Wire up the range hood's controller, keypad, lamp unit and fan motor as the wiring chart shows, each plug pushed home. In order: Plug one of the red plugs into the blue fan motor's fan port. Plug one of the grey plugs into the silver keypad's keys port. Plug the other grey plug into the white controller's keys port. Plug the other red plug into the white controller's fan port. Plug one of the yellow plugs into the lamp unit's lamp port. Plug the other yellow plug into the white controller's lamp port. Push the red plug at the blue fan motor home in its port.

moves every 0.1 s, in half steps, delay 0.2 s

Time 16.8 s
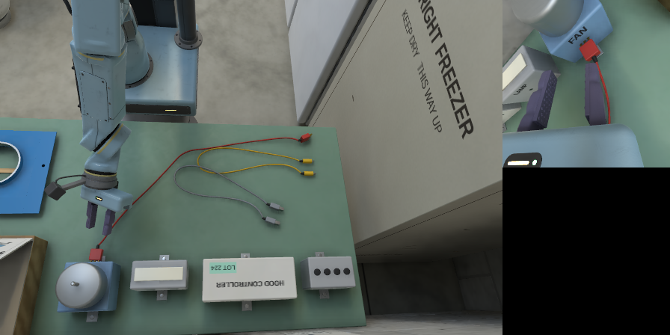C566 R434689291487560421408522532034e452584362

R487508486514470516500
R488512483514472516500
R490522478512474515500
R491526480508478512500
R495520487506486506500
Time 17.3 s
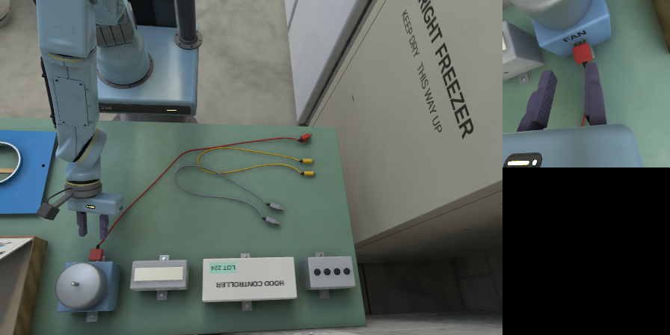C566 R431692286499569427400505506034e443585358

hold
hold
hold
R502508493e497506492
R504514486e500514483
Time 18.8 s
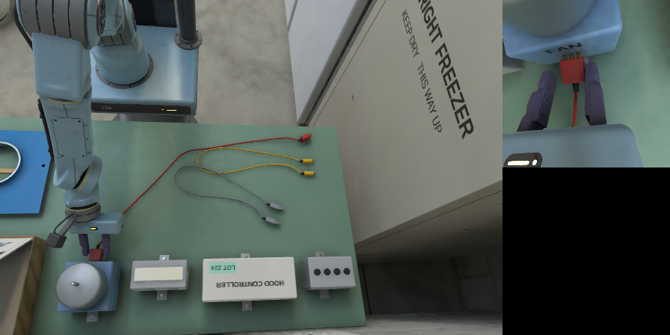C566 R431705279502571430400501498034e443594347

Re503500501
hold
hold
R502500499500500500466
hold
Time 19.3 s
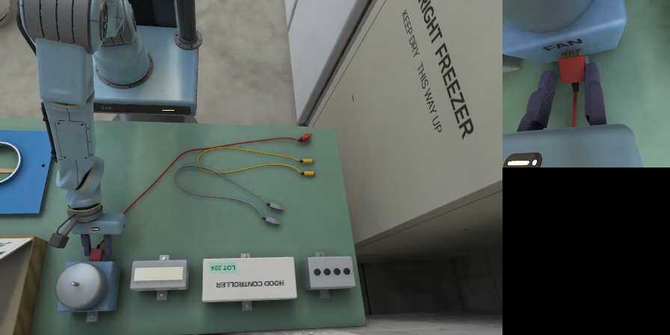C566 R431706280502571430400501498034e444595347

hold
hold
hold
hold
hold
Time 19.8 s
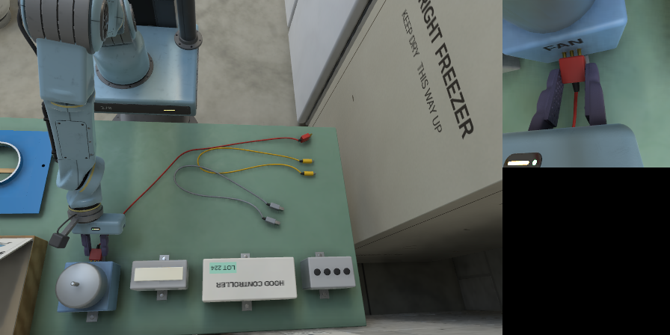C566 R431706280502571430400501498025e444595347

hold
R501500496
R501500491
R502500487
R501500485498500501500
R502500482
R502500480
hold
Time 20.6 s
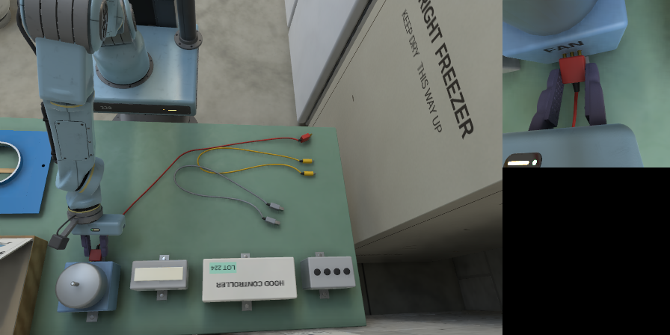C566 R431706279502572430400500498025e444595347

hold
R502500493
R503500497
R502500499
R503500501
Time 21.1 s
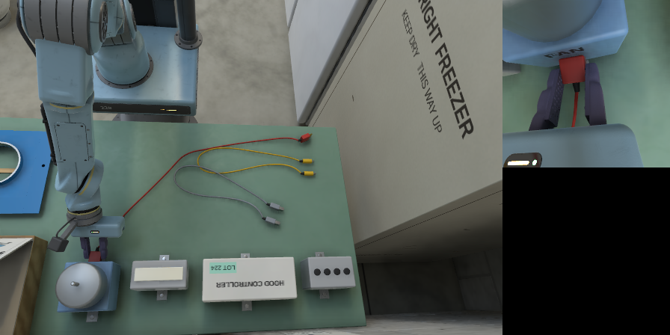C566 R431706278502572430400500498025e444595347

hold
hold
R502500499
R501500497500500500510
R501500497500500500509
hold
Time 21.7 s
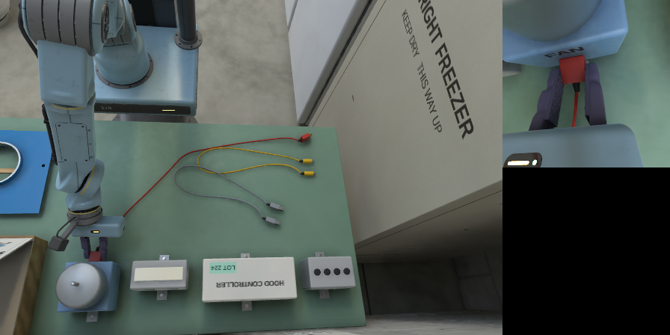C566 R431706278502571430400500498025e444595347

R503500497
hold
hold
R500496500
R499492504
R499484515
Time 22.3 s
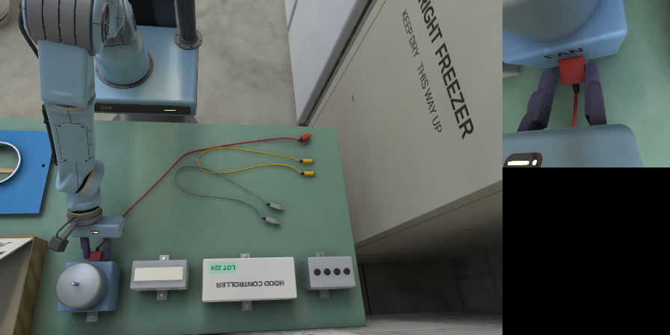C566 R431705278501571430400500498034e444595347

R501474527500500500486
R517462530498498501500
R540458530497494503500e516464545
R569466533498488505500e533470546
R587478537498486507500
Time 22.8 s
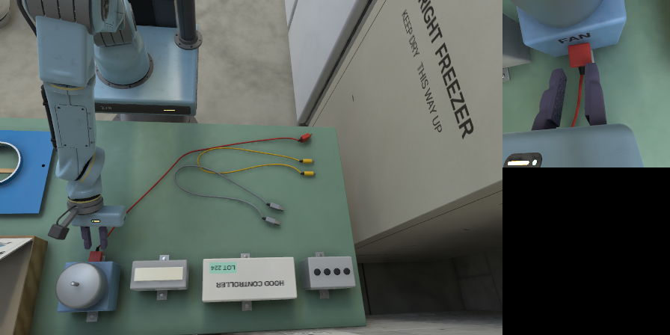C566 R435698284502570429400499496020e446588355

R598486538498484507500
R600492537498482505500
R599496535495480504500e566500538
R599500535495478504500e580508542
R602502536495476504500e582512546
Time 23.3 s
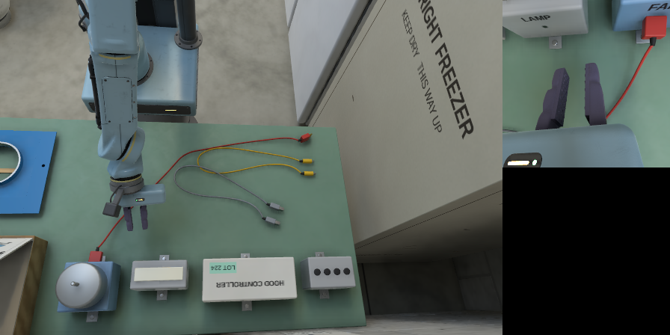C566 R457694293509569428402494482020e458585364

R604502536494474502500e566510543
R602504536494472500500e547508532
R604504536494468500500
R604506536493466498500
R601506535493466498500
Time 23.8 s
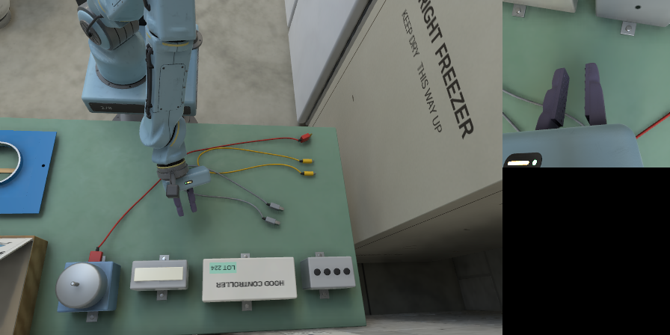C566 R487694304527565429411490456020e478588376

R597506534491466499500
R595506535490464497500
R590510532490464495500
R584512528490466495500
R586514527490466495500
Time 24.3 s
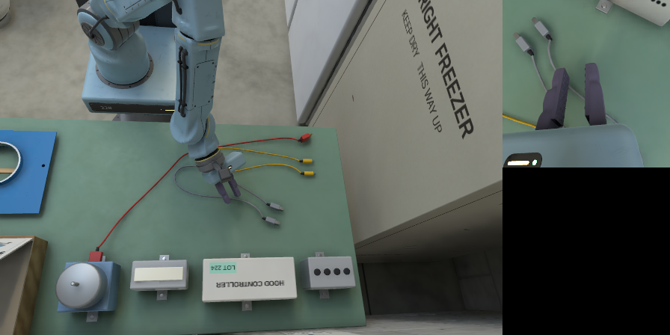C566 R513696313551559437429488431020e486592379

R585518525492468494500
R569522516492474496500
R549524506495482498500e535534498
R524516502e525522504
Re510508503
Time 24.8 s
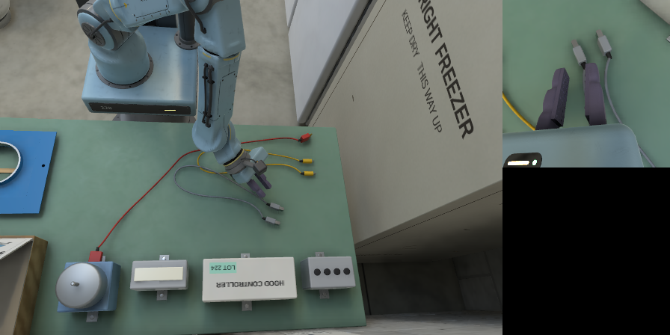C566 R533702318568552448448484416020e494600378

hold
hold
R509510484504502499500
R516518473508502497500
R515526476
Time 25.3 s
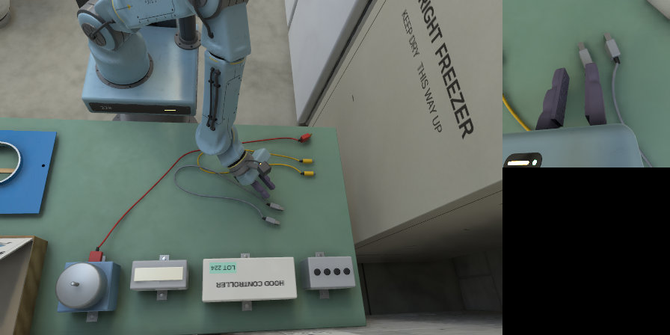C566 R534703317568552449448485416020e496602378

R507524489
R501522496
R499518498
R499516498
R499514498
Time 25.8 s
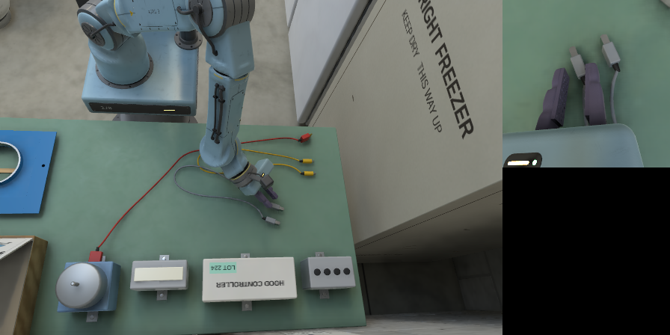C566 R536709314568553450448488416020e498608374

R499508498
hold
hold
hold
R501502502
R503502503
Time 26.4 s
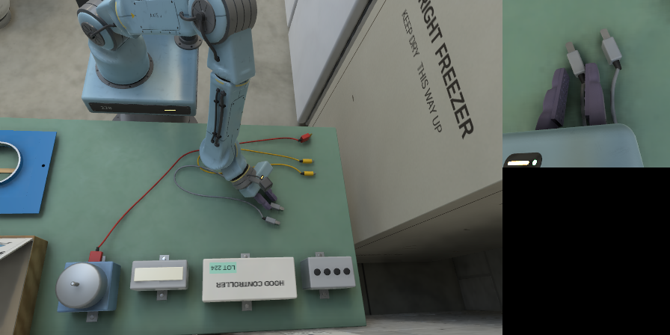C566 R536711313568553450448488416020e499609373

hold
hold
R500502500500500500480
hold
R500500500
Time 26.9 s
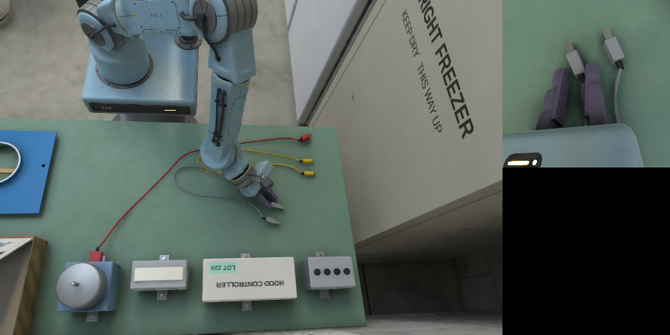C566 R537711314568553450448488416019e499610373

hold
hold
hold
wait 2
R505476496507506491500
R511456494513514483500
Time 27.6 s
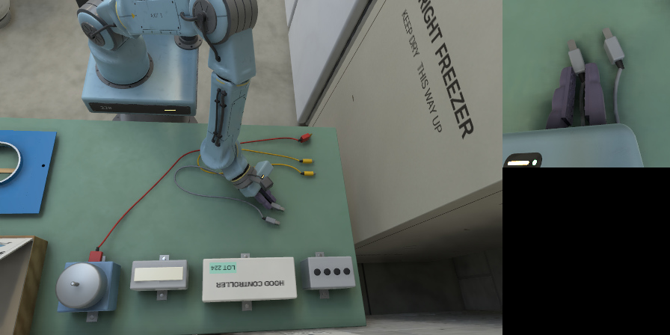C566 R537711314568553450448488416012e499610373

R514454493517518477500
R518466492519518474500
R518476490519520474500
R518480492519520474500
R520482491519520474500
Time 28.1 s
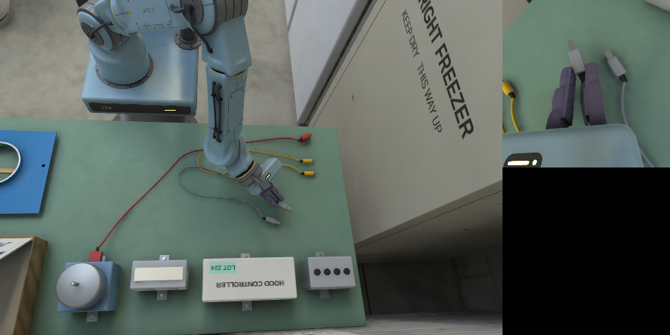C566 R541702312570547446435512425012e494604372

R519484489519520474500
R520486491519520474500
R520486491518520473500
R518488490516518473500
R518492490517518475500
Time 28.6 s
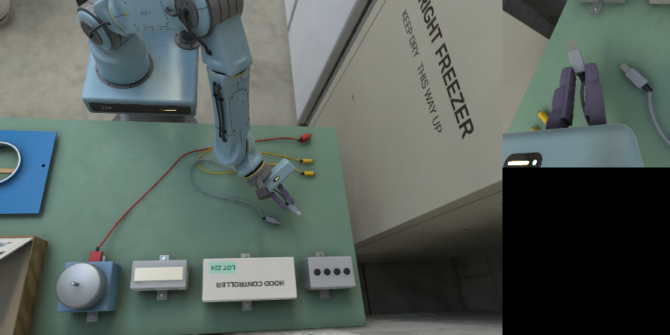C566 R546698309570540441428538441012e492603371

R520494491519520474500
R520494491518520473500
R519494489516520473500
R519496489516520473500
R520498491518520473500
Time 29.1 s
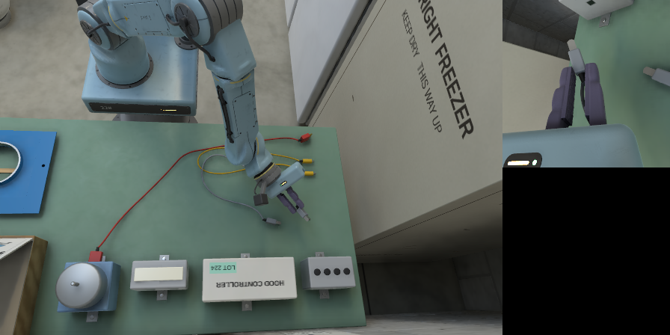C566 R551696306567533433433566465012e493606368

R520500491518518473500
R522502490516518473500
R522504490516520473500
R524504490515520471500e506520487
R524506490515518471500
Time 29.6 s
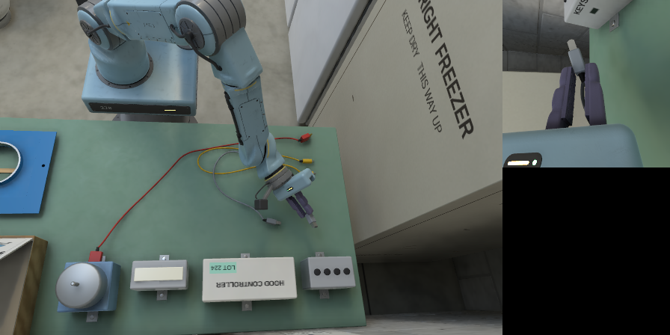C566 R557696304562528427446583486012e494609366

R523512486517518471500
R525514487517516471500
R526520483515516471500
R524524479513516472500
R522532473513514476500
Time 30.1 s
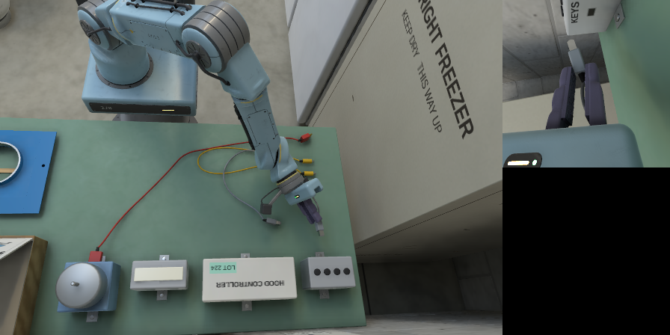C566 R564699299556524421473596510012e498618362

R515534471509508484500
R508524480504504492500
hold
hold
R498500501500500500500
